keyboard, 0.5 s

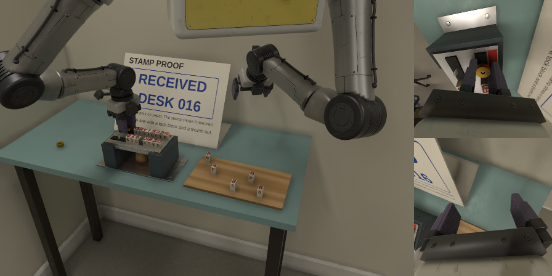R 140 461 1061, -11 82 57, 98 0 19, 94. L -265 555 1000, 0 100 0, 62 0 78, 24. Base. Camera 1422, 0 52 86, 100 0 0

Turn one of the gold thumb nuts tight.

L> e56 x10
